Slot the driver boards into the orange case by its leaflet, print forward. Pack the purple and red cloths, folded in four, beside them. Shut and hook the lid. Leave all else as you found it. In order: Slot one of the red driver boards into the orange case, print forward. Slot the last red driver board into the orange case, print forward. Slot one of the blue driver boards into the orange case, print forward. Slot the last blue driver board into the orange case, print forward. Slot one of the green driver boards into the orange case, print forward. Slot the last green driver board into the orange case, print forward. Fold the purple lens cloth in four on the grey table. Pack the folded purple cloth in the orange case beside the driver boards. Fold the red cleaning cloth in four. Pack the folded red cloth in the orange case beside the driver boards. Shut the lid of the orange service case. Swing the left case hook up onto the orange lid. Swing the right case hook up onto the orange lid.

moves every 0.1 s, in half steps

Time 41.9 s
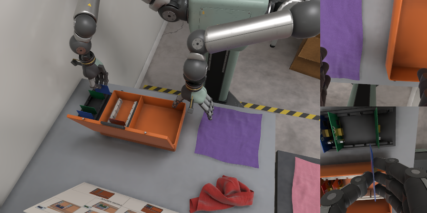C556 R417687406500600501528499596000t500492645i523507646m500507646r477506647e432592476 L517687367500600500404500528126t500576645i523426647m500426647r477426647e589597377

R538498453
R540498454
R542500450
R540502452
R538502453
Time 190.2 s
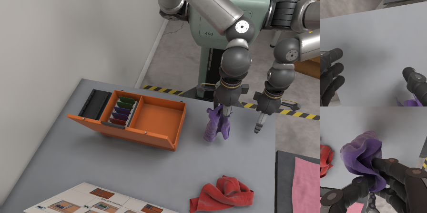C556 R540666352500600500503500600000t500495642i523506644m500513647r477506645e501579422 L582695357500599488448490415088t500553645i523447647m500447647r477448647e651602379

R494496492498476500500 L471502510488526499500
R494496490500476500500 L473500512488526499500
R494496490500474502500 L473500512488526499500
R494498490498472501500 L473502510488526499500
R494496490498474500500 L473502510488526499500
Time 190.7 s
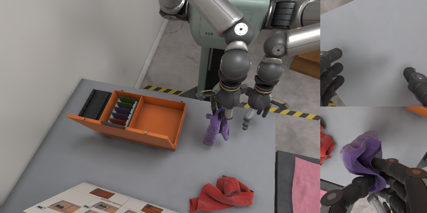C556 R539665349500600500479500598000t500495642i523506644m500513647r477506644e504578422 L575696358497597477429482432090t500554645i523447647m500447647r477448647e645600377

R492496492500474500500 L473502510488526499500
R492498492500474500500 L471502510488526499500
R494498492500474500500 L473504510488526499500
R494498490500474500500e503512488 L473504510488526499500
R494496490498476500500e501514486 L473502510488526497500
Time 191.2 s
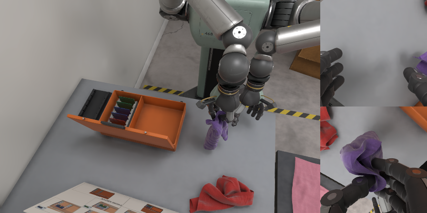C556 R538665346500600500456500590000t500495642i523506644m500513647r477506644e505579422 L567697360491594468414476454090t500554645i523447647m500447647r477448647e640599376

R494496490498476500500e502510490 L473502510485524494500
R494496492500474500500e506508491 L473502510483522492500
R493498494500474500500e507510487 L473504510483522492500
R494498492500474500500e507510489 L471504510483522492500
R494498490500474502500e508510492 L471504510484522490500
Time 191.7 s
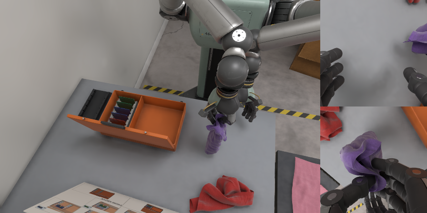C556 R536665343500600501436500576000t500495642i523506644m500513647r477505644e506581420 L560699362490589456405478477090t500554645i523447647m500447647r477448647e627596374

R492496490498474501500e508508492 L473504510484520490500
R494496490498474500500e504510491 L473506510481520492500
R494496492500474500500 L473506508481522492500
R494498492500474500500 L473506508484522490500
R494496490500476500500 L473506508484522490500e439494508
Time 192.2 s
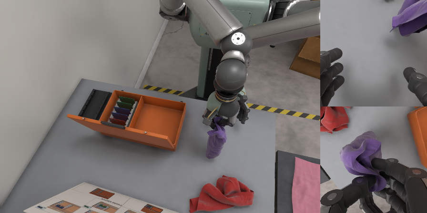C556 R535664340500600500419500558000t500495642i523506644m500513647r477505644e508582419 L553700363488583445401485499090t500554645i523447647m500447647r477448647e610594375

R494496490500476500500e505512489 L473506510483522492500e434484520
R494498492498474500500t500507497e505512489 L473506510483522492500e430480529
R496498493498474500500 L475506509483520492500e435490524
R494496492500478502500m500490497 L478506507485518492500e445502514
R496496493500480502500 L480506506487518493500
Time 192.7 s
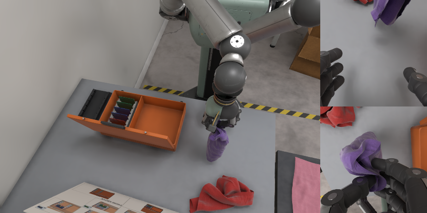C556 R534664337500600500408500539000t500496643i523506644m500513647r477505644e509584417 L546702365483575436402494520090t500554645i523447647m500447647r477448647e592591380

R497498495500482500500 L483504504489514493500
R499498498500486500500 L486504505491510496500
R498498500498490500500 L488502506493508496500
R498498500498494500500 L495500505495506497500
R498498500500496500500 L497498503496504499500
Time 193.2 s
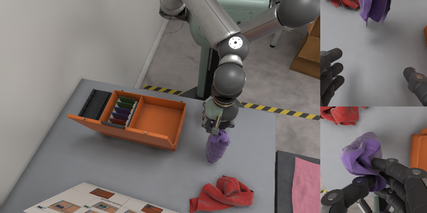C556 R533664336500600500404500529000t500496643i523506644m500513647r477505644e510584417 L543703365480571432404500528090t500554645i523447647m500447647r477448647e584592383

L500500502
hold
L500498502
hold
L500498502
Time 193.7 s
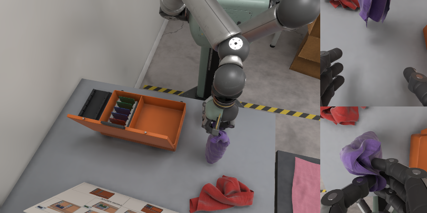C556 R533664335500600500404500529000t500496643i523506644m500513647r477505644e510584417 L543703365480571432404500528090t500554645i523447647m500447647r477448647e584592383

hold
hold
hold
hold
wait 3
L498500500498500501500e497498505
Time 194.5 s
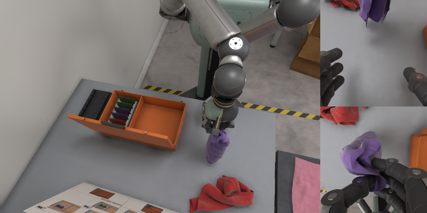C556 R533664335500600500404500529000t500496643i523506644m500513647r477505644e510584417 L543703365480571432404500528090t500554645i523447647m500447647r477448647e584592383

L497500495496500501500e487494513
L496500491492500500500e476496515
L495502486491502502500e474500516
L493504484491502504500
L494502482489500504500
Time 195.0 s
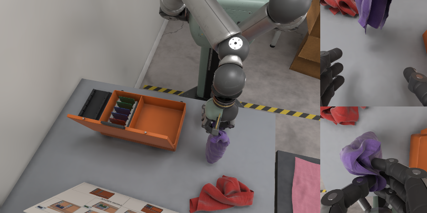C556 R533664335500600500404500529000t500496643i523506644m500513647r477505644e510584417 L542704361478566428404500529090t500554645i523447647m500447647r477448647e578592387

L496504483489498504500
L495504486489500504500
L496502489491500502500
L497500493494500501500
L499500498498500501500
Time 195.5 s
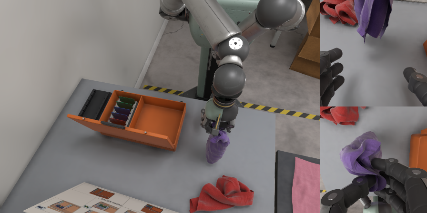C556 R533664335500600500404500529000t500496643i523506644m500513647r477505644e510584417 L541705357477559423404500529090t500554645i523447647m500447647r477448647e571595388

hold
hold
hold
L500498502t500495500i500503500m500503500r500503500
L502498500t500491500i500506500m500506500r500506500
Lt500488500i500509500m500509500r500509500
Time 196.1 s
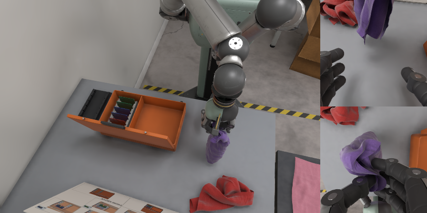C556 R533664335500600500404500529000t500496643i523506644m500513647r477505644e510584417 L541705357477559423404500529081t500549645i523451647m500451647r477451647e572595388

Li500511500m500511500r500511500
L500498502t500494500i500511500m500511500r500511500
Lt500496500i500512500m500511500r500512500
Lt500496500i500512500m500512500r500512500
Lt500493500i500512500m500512500r500512500
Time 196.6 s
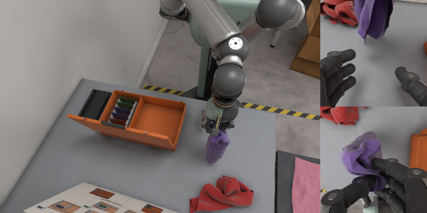C556 R533664335500600500404500529000t500496643i523506644m500513647r477505644e510584417 L541705357477559423404500529056t500541645i523467647m500467647r477468647e572595388

Lt500491500i500511500m500512500r500511500
Lt500489500i500506500m500505500r500506500
Lt500488500i500505500m500505500r500504500
Lt500498499i500502499m500503499r500502499
Lt500495499i500505499m500505499r500505499
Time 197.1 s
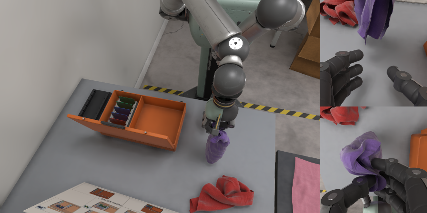C556 R533664335500600500404500529000t500496643i523506644m500513647r477505644e510584417 L541705357477559423404500529035t500529645i523477646m500477647r477477647e572595388

Lt500498500i500501500m500501500r500501500
Lt500496500
Lt500499500i500500501m500500501r500499500
Lt500494498i500503499m500503499r500502499
L502498500t500498500i500499500m500499500r500499500
L503496497m500499500
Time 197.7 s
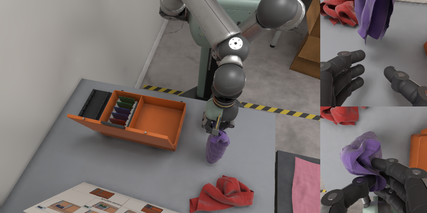C556 R533664335500600500404500529000t500496643i523506644m500513647r477505644e510584417 L541705356477559423404500529029t500524644i523478646m500478646r477478646e572595387

L503496495
L501496494i500499500
L501496494
L503496495
L503496497
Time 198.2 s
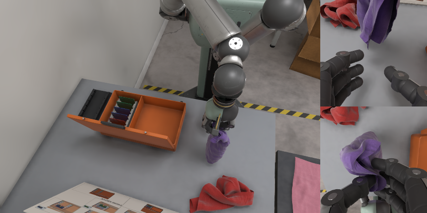C556 R533664335500600500404500529000t500496643i523506644m500513647r477505644e510584417 L541704354477559423404500529030t500525645i523477647m500478647r477477646e575595386

L503496497
L503494495
L503496495
L503496495
L503496495
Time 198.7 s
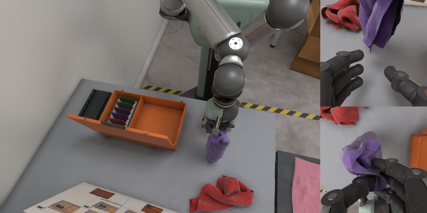C556 R533664335500600500404500529000t500496643i523506644m500513647r477505644e510584417 L542703352477559423404500529030t500525645i523477647m500478647r477477646e578594385

L503496495
L503496495
L501496496
L501496496
L503496497
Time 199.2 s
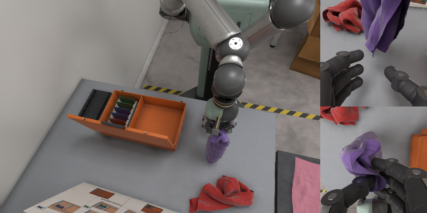C556 R533664335500600500404500529000t500496643i523506644m500513647r477505644e510584417 L543702350477559423404500529030t500525645i523477647m500478647r477477646e580593384

L502496499
hold
L500498502
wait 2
L499498498t500498500i500502500m500501500r500502500
L497498493m500502500
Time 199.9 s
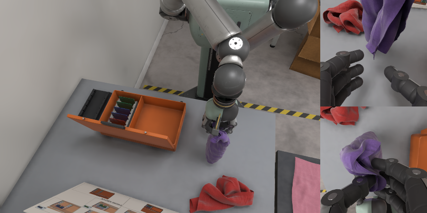C556 R533664335500600500404500529000t500496643i523506644m500513647r477505644e510584417 L543702350477559423404500529030t500525645i523477647m500478647r477477647e582593383

L498498491t500500501i500501500r500501500
L496498489t500497500i500504500m500504500r500504500
L497500487t500498500i500501500m500501500r500501500
L497500487t500494498i500503499m500503499r500503499
L495498486t500498500i500502500m500501500r500502500
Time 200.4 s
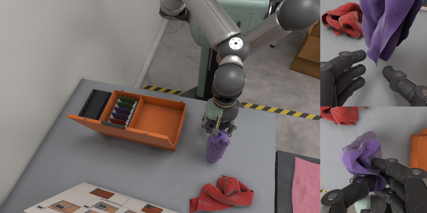C556 R533664335500600500404500529000t500496643i523506644m500513647r477505644e510584417 L542702346477559423404500529023t500522645i523480646m500481647r477481646e585594381

L495498486t500497500m500502500e521510482
L496498489t500494498i500503499m500504499r500503499e526516477
L497498493t500501500i500499500m500500501r500499500e523518479
Lt500501500i500500501m500499500r500499500
L500498502t500502502i500499501r500499501
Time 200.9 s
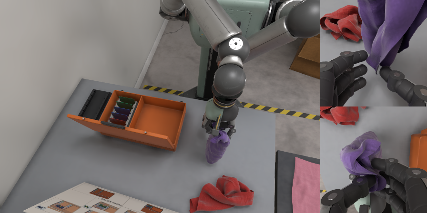C556 R533664335500600500404500529000t500496643i523506644m500513647r477505644e510584417 L541702343477559423404500529019t500519644i523482646m500483647r477482646e590596377

Lt500501501
Lt500499501i500503500m500503500r500502500
Lt500499500i500502500m500501500r500501500
Lt500494498i500504499m500503499r500503499
Lt500498500i500502500m500502500r500502500
Lt500496499i500503499m500502500
Lt500501501i500500501m500500501
Lt500497500i500503500m500503500r500503500
